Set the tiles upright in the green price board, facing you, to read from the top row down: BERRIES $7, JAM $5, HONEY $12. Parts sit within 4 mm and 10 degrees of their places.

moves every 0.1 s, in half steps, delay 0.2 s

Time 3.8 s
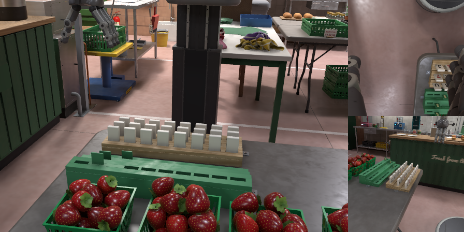C522 R425552560500600500598500479152t500408676i530590678m500590678r470590678e468403600

hold
Ri500503499r500503499
Ri500513494r500513494
Ri500520490r500520490
Ri500528483r500528483
Ri500522485r500522485
Ri500512490r500512490
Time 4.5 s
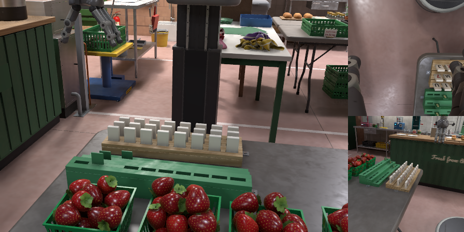C522 R425552560500600500598500479152t500408676i530610669m500590678r470610669e468403600

Ri500506494r500506494
Ri500504496r500504496
Rt500501500i500505495m500499500r500505495
R505500497t500509500m500491500
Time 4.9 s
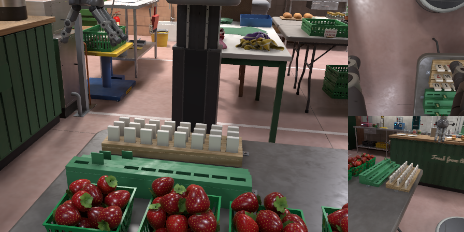C522 R425552560500600500598500479152t500407676i530619662m500590678r470619662e468403600

R515502492498500501500t500512500m500488500
R530504481494500500500t500511500m500489500
R547504471491498502500t500509499m500490499
R561506465489498503500t500508499m500490499
R569508459487498503500t500507499m500489499
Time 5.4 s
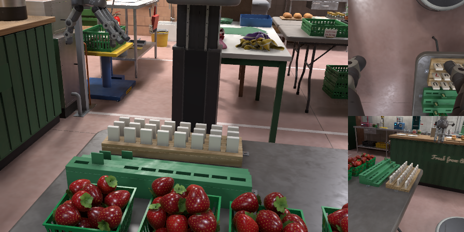C522 R428553558500600498598500479137t500418676i530619662m500578679r470619662e469403600

R574508456485500502500t500506500m500488500
R574508456485500502500t500507500m500487500
R574508458487498503500t500508500m500487500
R572508457487498503500t500509500m500487500
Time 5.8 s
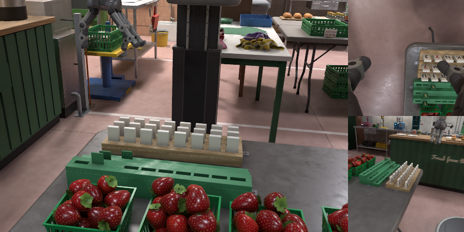C522 R443554549498599489598500480115t500427676i530619662m500565678r470619662e474400598

R572508457485498502500t500509500m500487500
R572508455485498502500t500509500m500488500
R572508455485498502500t500509500m500488500
R574508456485498502500t500510500m500488500
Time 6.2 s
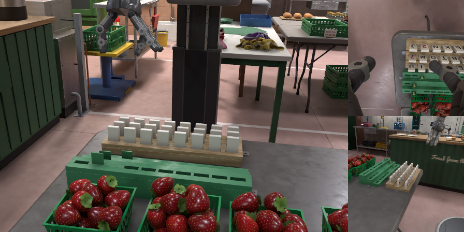C522 R461556538495597477598500481088t500436676i530619662m500548678r470619662e481399591

R571508461487498503500t500510500m500488500
R564508464487498501500t500510500m500488500
R550506470489500501500t500511500m500488500
R531504479494500500500t500512500m500488500
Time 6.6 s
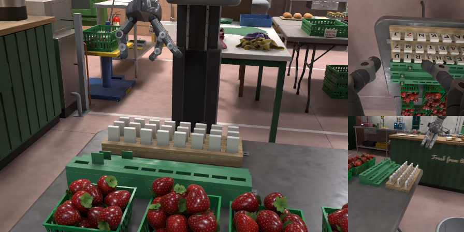C522 R476558528494594467598500482064t500447676i530619662m500534678r470619662e489400583

R517502492t500512500m500495500
R505500497t500512500m500495500
R500500500t500512500
Rt500513500
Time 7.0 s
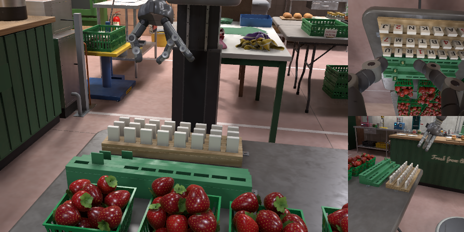C522 R482559524493593464598500482041t500458676i530619662m500522678r470619662e492400580

Rt500513500
Rt500503499m500495499
Rt500508497i500502498m500485495r500502498
Rt500502500i500505495m500499500r500505495 B502500500
